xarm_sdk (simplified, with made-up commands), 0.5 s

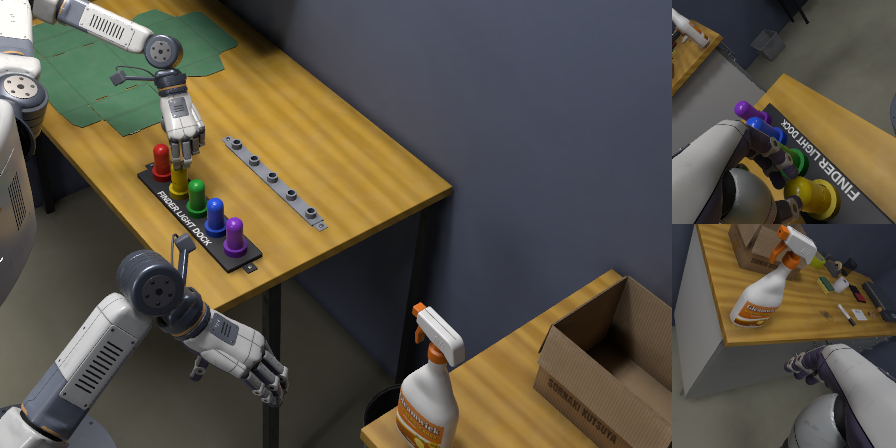R 564 -270 306, 0 0 -100, 100 0 0, 96, tips 15 -12 123, 21 106 124, 4 106 125, -13 107 122, -28 104 102. L 299 420 103, 1 0 -100, -50 87 -1, 13, tips 15 -32 124, 24 -62 126, 6 -59 123, -10 -40 66, -22 -39 59. Base. Camera 747 -1085 1393, -5 73 -69, 99 12 5
right.set_servo_cartesian([564.3, -269.8, 306.5, 180.0, -0.1, 90.0])
right.set_gripper_position(850)
right.move_thumb(14.9, -12.0, 123.1)
right.move_index(21.1, 105.6, 124.2)
right.move_middle(3.9, 106.3, 125.3)
right.move_ring(-12.5, 106.7, 121.6)
right.move_little(-28.1, 104.3, 102.2)
left.set_servo_cartesian([298.9, 420.2, 102.8, -179.6, 0.5, -150.1])
left.set_gripper_position(117)
left.move_thumb(14.7, -32.0, 124.3)
left.move_index(23.9, -61.6, 125.6)
left.move_middle(5.9, -58.9, 122.8)
left.move_ring(-9.8, -40.0, 66.1)
left.move_little(-21.6, -38.7, 59.4)
base.move(0.0, 0.0, 0.0)

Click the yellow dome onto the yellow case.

right.set_servo_cartesian([564.6, -267.8, 306.6, 180.0, 0.0, 90.0])
left.set_servo_cartesian([297.1, 423.0, 86.6, -180.0, 0.2, -150.1])
left.set_gripper_position(0)
left.move_thumb(16.7, -46.5, 119.3)
left.move_index(22.9, -53.4, 122.6)
left.move_middle(5.9, -56.6, 122.6)
left.move_ring(-9.8, -40.0, 63.1)
left.move_little(-20.6, -38.6, 56.4)
base.move(0.0, -0.1, 0.0)
